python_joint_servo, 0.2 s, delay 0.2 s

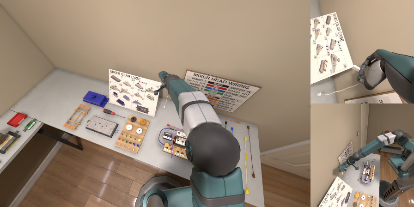R joints -88 49 74 7 -14, 77 754 328, 15 23 -96, -16 97 20, 0, tips 18 41 107, 20 51 108, 7 45 62. Torso joints 813. Base. Head 82 58. Camera -51 242 930, 7 52 -85, 99 -14 0
arm.servo_j([-1.539, 0.858, 1.289, 0.126, -0.245])
arm.gripper.move(0.000)
arm.move_thumb(0.018, 0.041, 0.107)
arm.move_index(0.020, 0.051, 0.108)
arm.move_middle(0.007, 0.045, 0.062)
torso.move(0.813)
base.move(0.000, 0.000, 0.000)
head.move(1.432, 1.014)

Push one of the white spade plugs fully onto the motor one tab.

arm.servo_j([-1.545, 0.862, 1.284, 0.122, -0.258])
arm.move_thumb(0.019, 0.055, 0.097)
arm.move_index(0.021, 0.039, 0.099)
arm.move_middle(0.007, 0.046, 0.062)
base.move(0.000, 0.000, 0.001)
